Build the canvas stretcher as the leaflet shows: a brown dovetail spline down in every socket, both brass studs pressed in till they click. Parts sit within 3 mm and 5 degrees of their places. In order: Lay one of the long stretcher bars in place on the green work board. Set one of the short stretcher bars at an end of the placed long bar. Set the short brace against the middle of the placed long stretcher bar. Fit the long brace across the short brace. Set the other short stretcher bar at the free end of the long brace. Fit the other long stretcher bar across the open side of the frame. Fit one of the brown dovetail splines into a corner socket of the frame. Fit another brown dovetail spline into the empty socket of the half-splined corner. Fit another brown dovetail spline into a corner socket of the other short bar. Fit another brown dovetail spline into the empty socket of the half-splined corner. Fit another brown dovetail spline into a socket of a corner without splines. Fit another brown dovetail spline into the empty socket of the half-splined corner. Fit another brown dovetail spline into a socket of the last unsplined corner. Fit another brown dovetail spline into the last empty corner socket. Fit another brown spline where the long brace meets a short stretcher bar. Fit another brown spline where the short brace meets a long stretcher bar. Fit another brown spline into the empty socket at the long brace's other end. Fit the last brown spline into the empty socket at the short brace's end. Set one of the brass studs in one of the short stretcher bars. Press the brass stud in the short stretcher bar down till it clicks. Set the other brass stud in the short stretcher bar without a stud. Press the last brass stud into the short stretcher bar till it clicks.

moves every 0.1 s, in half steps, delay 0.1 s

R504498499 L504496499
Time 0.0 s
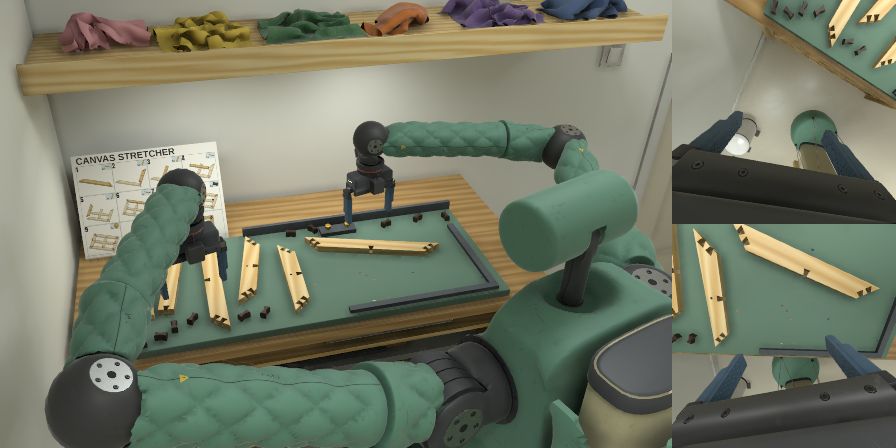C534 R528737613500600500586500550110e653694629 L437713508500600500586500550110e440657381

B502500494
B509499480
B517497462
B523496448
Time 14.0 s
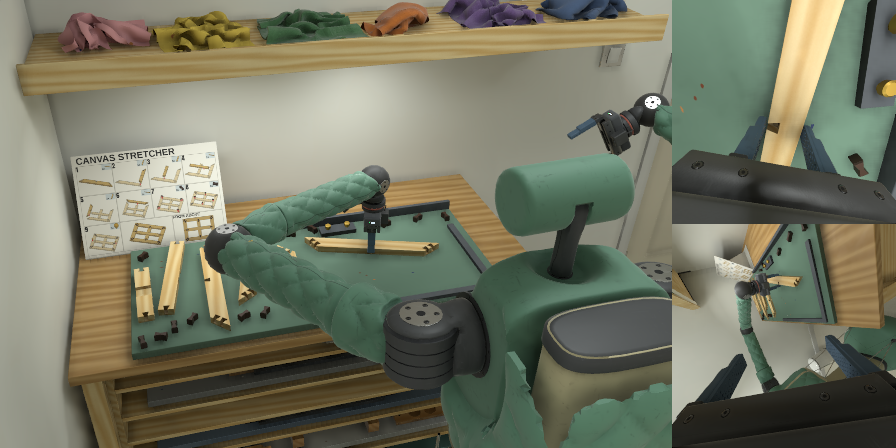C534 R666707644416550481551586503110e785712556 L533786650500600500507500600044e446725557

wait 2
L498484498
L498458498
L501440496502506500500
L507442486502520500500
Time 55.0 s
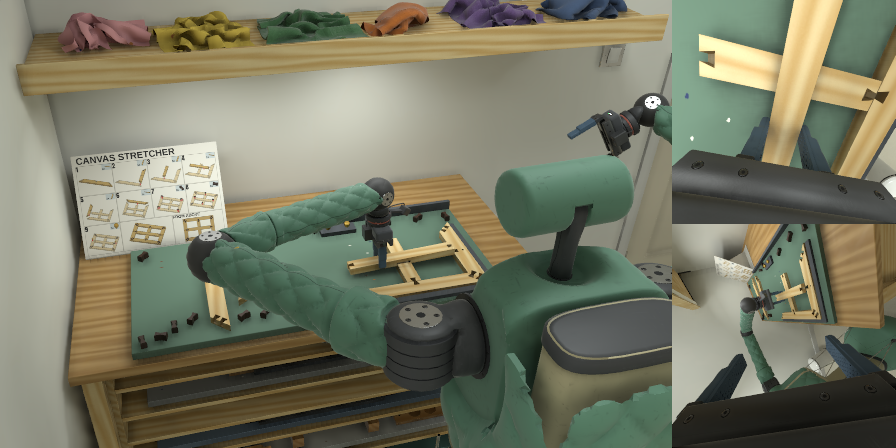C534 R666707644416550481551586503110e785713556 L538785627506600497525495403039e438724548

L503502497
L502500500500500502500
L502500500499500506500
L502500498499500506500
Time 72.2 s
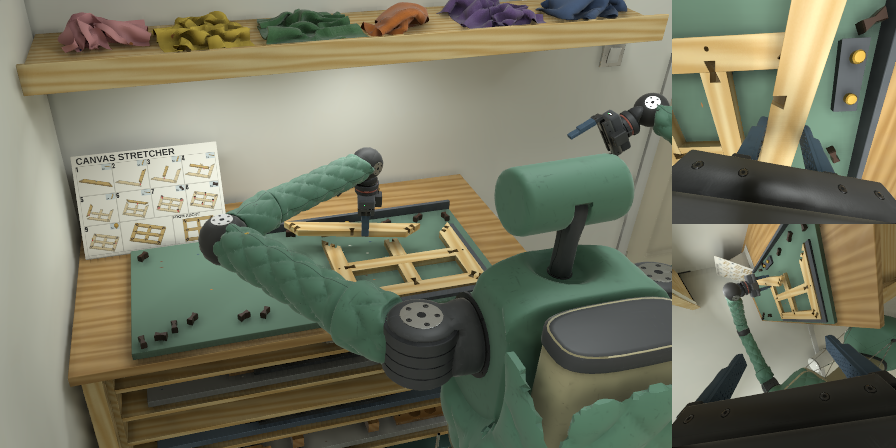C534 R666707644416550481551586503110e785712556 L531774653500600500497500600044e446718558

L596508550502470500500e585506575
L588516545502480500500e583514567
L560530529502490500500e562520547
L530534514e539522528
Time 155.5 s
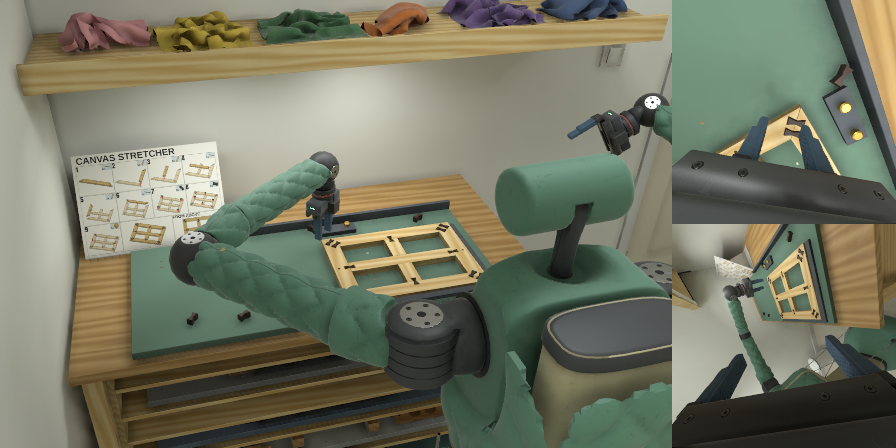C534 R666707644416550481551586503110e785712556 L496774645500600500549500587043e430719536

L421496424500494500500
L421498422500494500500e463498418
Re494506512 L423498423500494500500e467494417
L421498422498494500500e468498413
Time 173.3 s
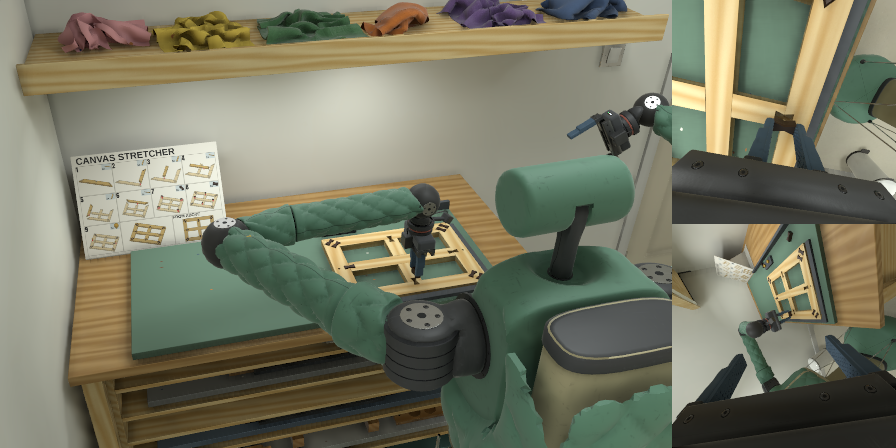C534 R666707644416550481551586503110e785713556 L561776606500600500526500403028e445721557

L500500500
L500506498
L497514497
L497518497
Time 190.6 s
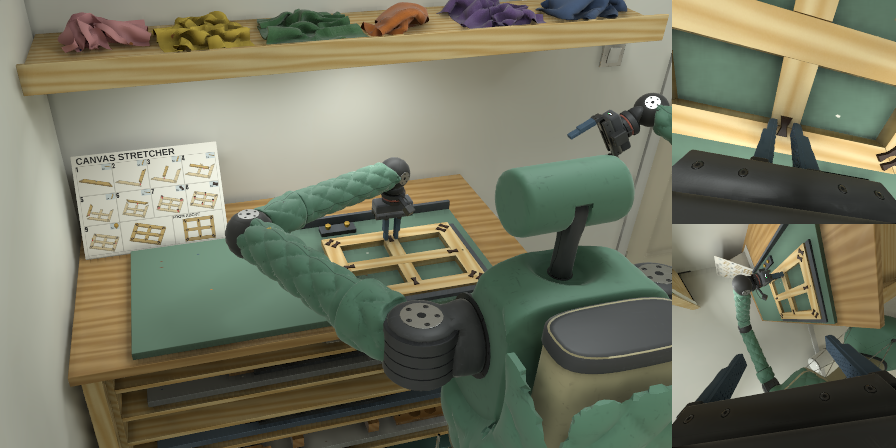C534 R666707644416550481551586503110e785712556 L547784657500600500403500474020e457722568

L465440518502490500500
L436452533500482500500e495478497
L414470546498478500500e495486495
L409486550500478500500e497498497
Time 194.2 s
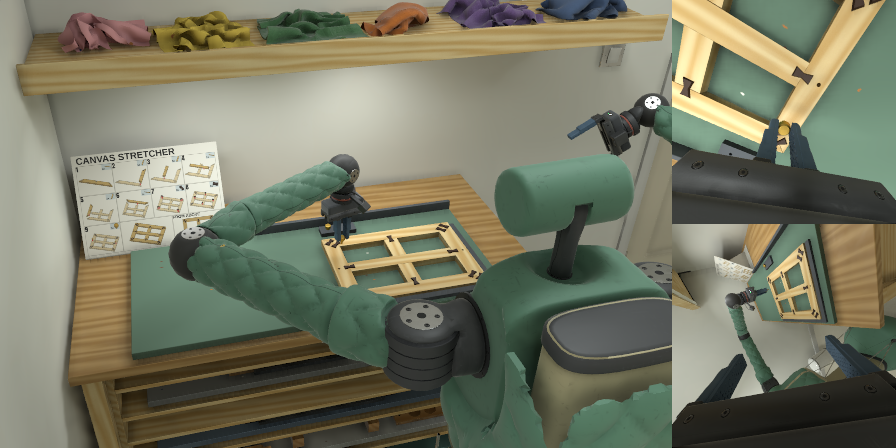C534 R666707644416550481551586503110e785712555 L511772635500600500414500450016e430716537

L491516426e479512460
L495522452e489512478
L497512480
hold
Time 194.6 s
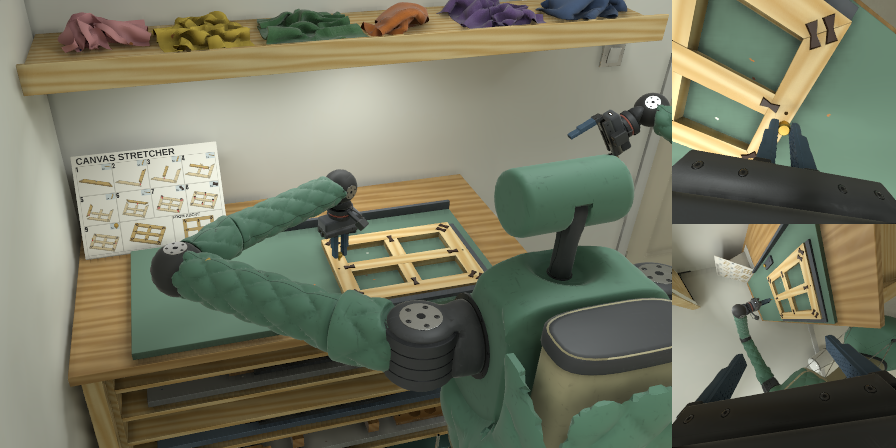C534 R666707644416550481551586503110e785712556 L509775619500600500413500450016e424717526

L500498498
hold
L497500497
L498508498
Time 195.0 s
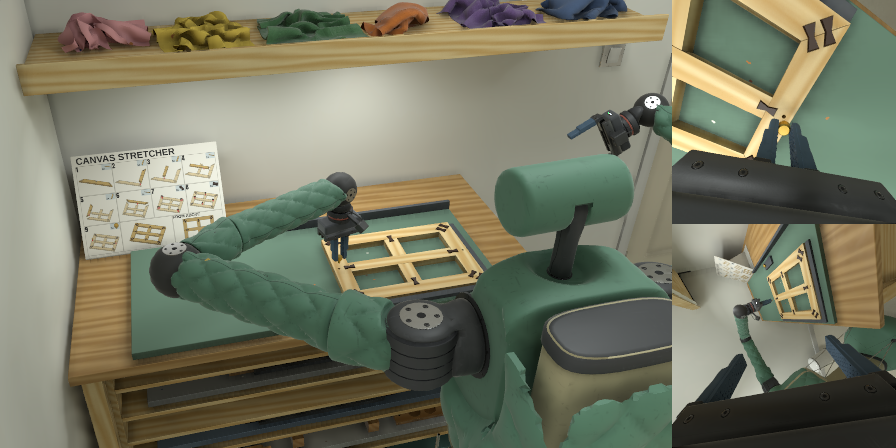C534 R666707644416550481551586503110e785712556 L509776619500600500414500450016e424717526

L500516498
L500516498
L500514498
L500508498
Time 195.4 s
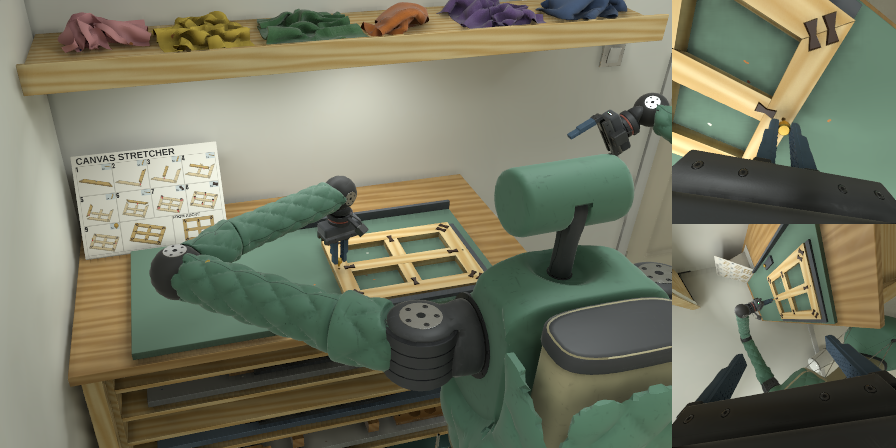C534 R666707644416550481551586503110e785712556 L509779619500600500413500450016e424719526

L500506498
L498506498
L498506498
hold
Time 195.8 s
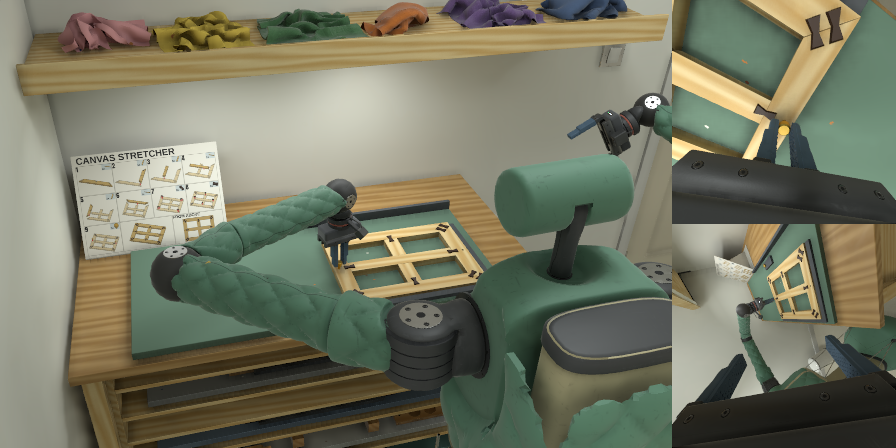C534 R666707644416550481551586503110e785712556 L509781620500600500413500450016e424720526

hold
hold
L499502496
L499506496500500500511
hold
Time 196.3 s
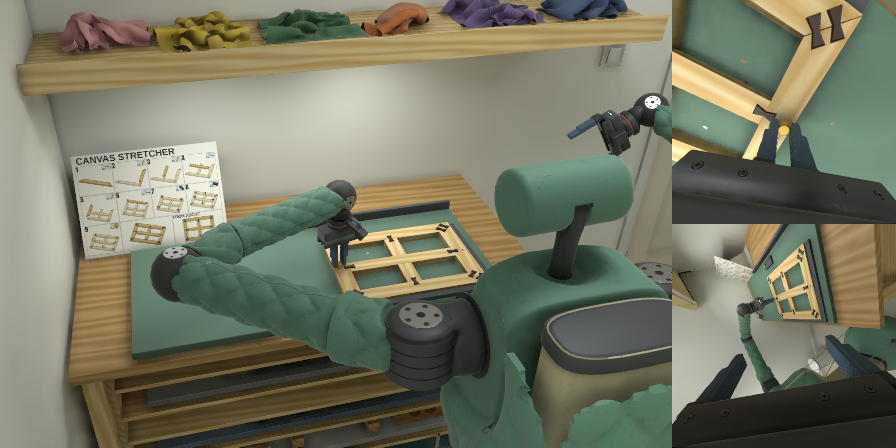C534 R666707644416550481551586503110e785712556 L509782619500600500413500450016e424720526

hold
hold
hold
hold
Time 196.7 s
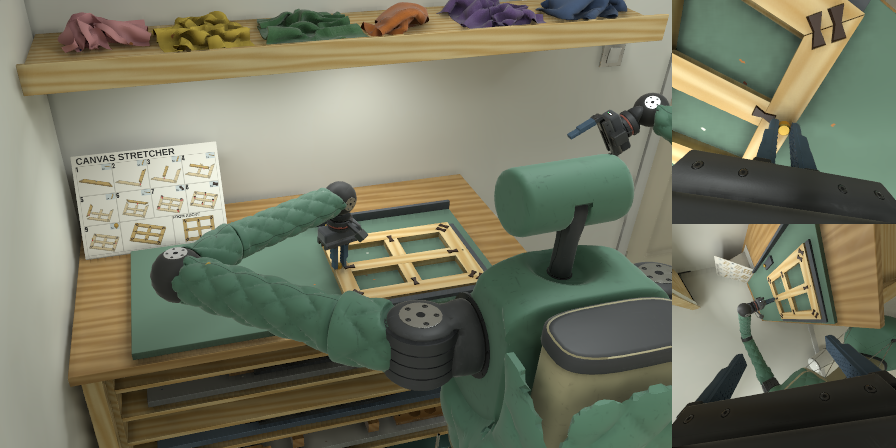C534 R666707644416550481551586503110e785712556 L509782619500600500413500450016e424720526

hold
hold
L500496498
L500486498
L500476498502500500473
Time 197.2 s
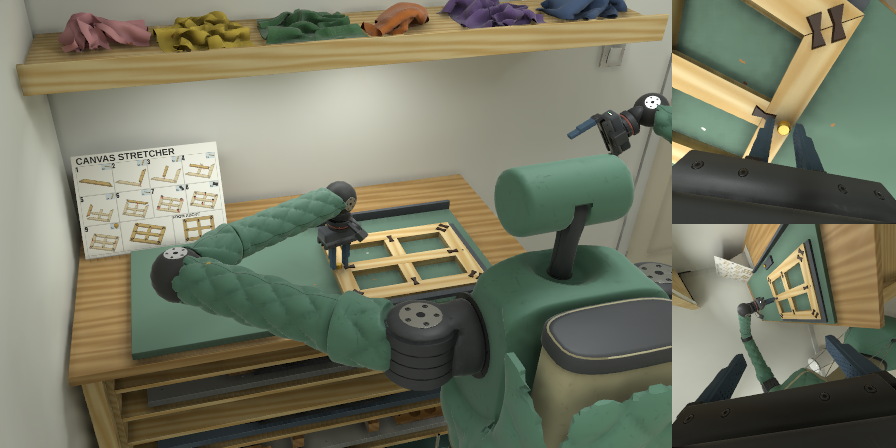C534 R666707644416550481551586503110e785712556 L509782619500600499414500450027e424720526

L498480498
hold
hold
L500498498
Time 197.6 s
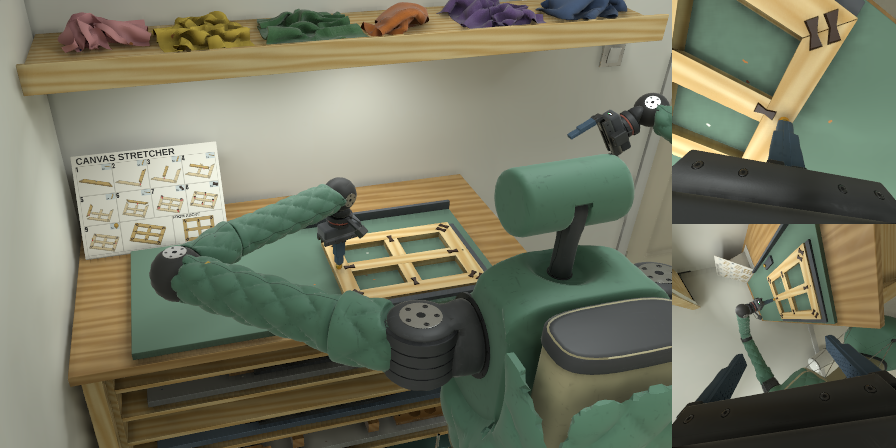C534 R666707644416550481551586503110e785712556 L509779619500600500413500450000e424719526

L500504498
L500510498
L500514498
L500518498
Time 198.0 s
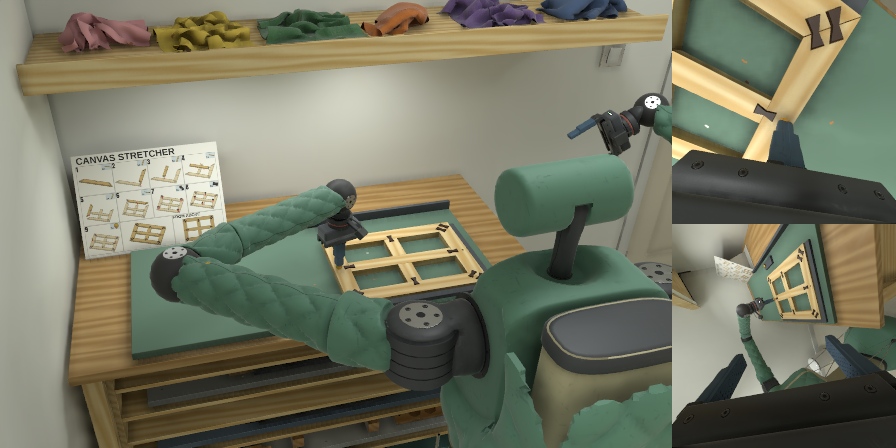C534 R666707644416550481551586503110e785712556 L509780620500600500413500450000e424720526

L500528498
L499534496
L499536496
L499532496
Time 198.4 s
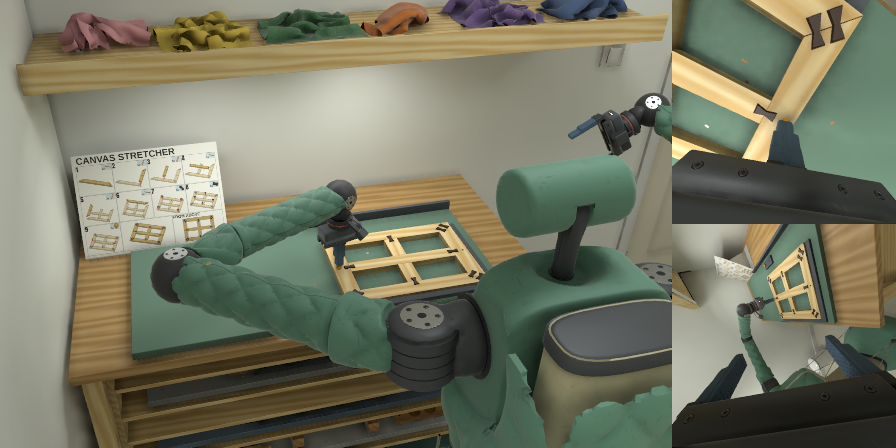C534 R666707643416550481551586503110e785712556 L509781620500600501414500450000e424720526

L499518496
L499502496
L499500496
Le504496507
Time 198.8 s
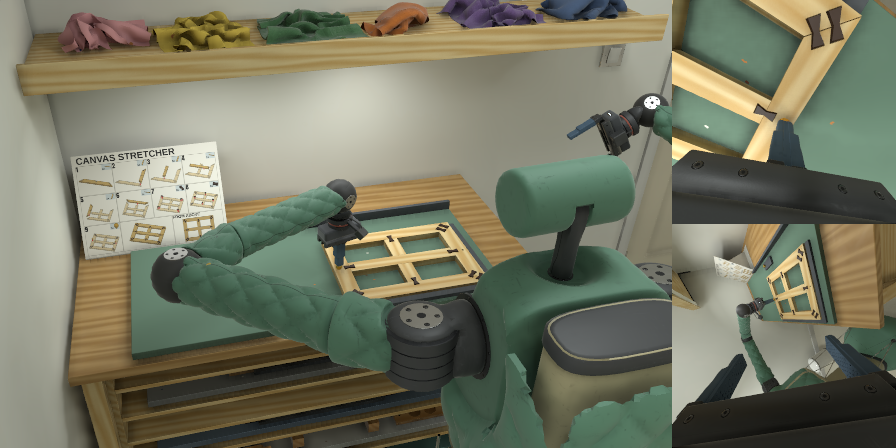C534 R666707644416550481551586503110e785712556 L509781620500600500413500450000e424721526

L499500496
L499500496500500500500
L500496498
L497476507
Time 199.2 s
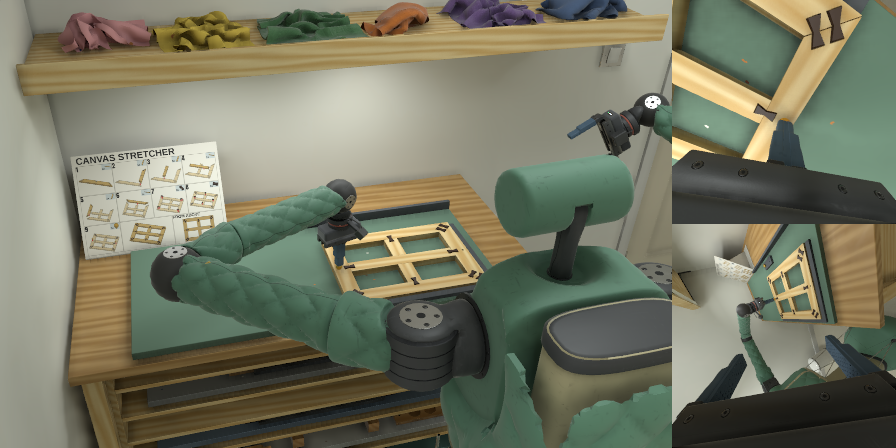C534 R666707644416550481551586503110e785712556 L509781620500600500413500450000e424720526

L495456522500500500532
L490454554
L484468584
L482484601e537494565
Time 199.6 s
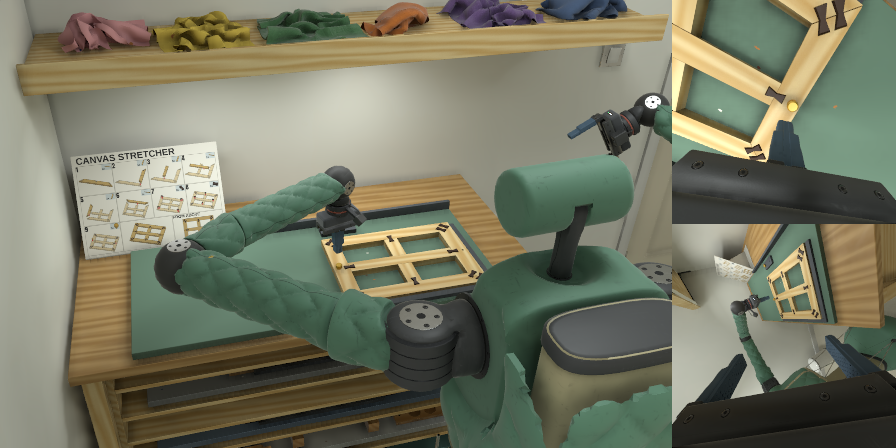C534 R666707644416550481551586503110e785712556 L508773628500600500413500450000e426717530

L481492607e546496574
L480496603e547500571
L480500603e551506572
Re494504512 L480498601e553504570
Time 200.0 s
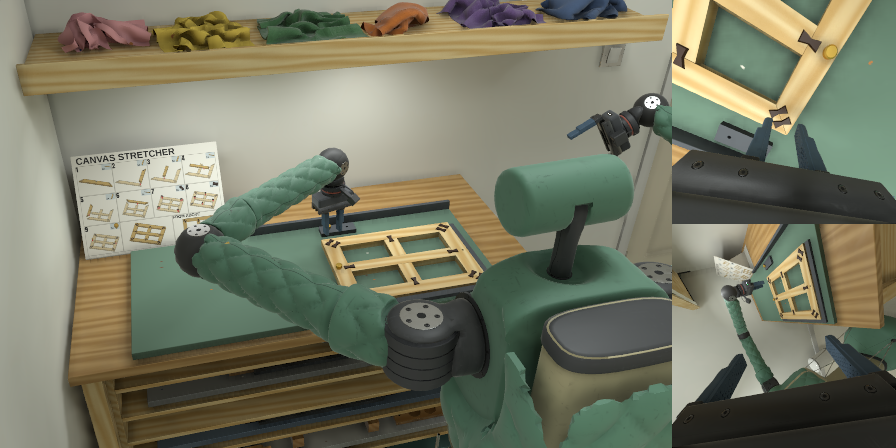C534 R666707644416550481551586503110e785712556 L504772651500600499413500450032e434716543

L483502594e554508568
L485512577e551512560
L490514554e538512543
L494512526e524510525
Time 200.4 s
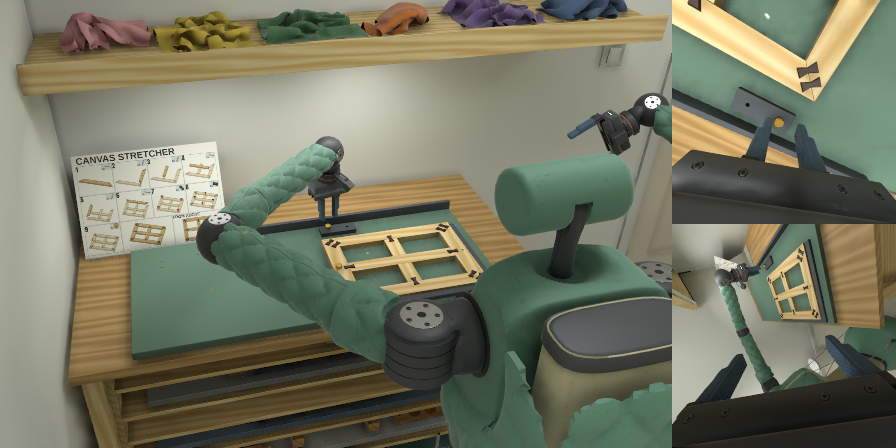C534 R666707644416550481551586503110e785711555 L501775670500600499413500450032e445717556

hold
hold
hold
L500516498
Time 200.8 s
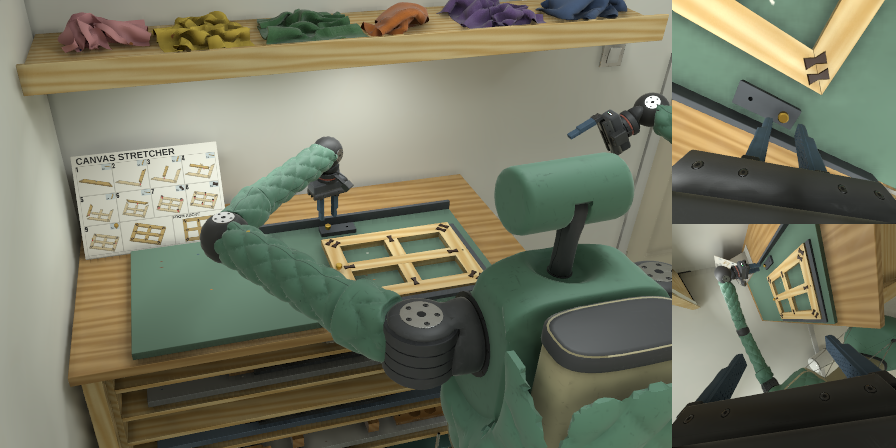C534 R666707644416550481551586503110e785711555 L501775671500600500413500450032e445717557

L500534498
L500542498
L500536498
L500520498
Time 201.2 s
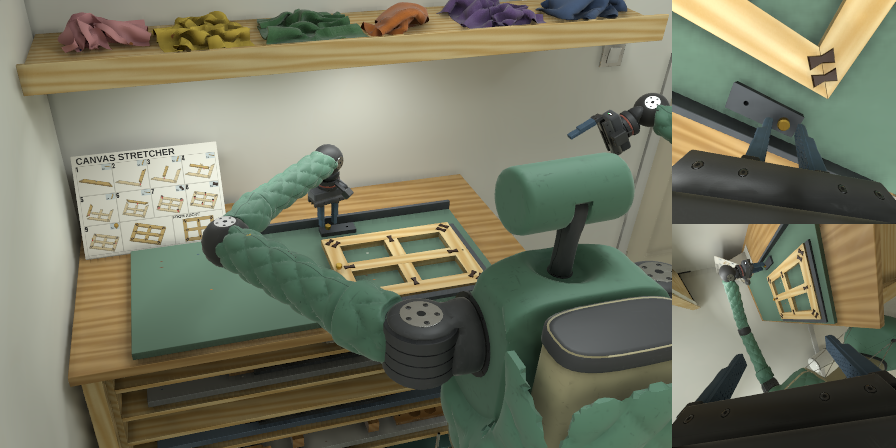C534 R666707644416550481551586503110e785712555 L501782671500600500413500450032e445720557

L499506496
hold
L499496496500500500476
hold
